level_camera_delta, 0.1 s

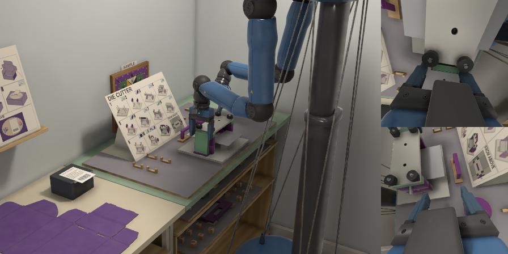R 108 873 2259, -36 71 -61, -86 0 52, 76. L 55 884 1980, 0 100 0, 86 0 -52, 76. Base. Camera 1001, 0 39 92, 100 -1 0

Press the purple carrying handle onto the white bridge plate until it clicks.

R500500500 L500478500 B500500500
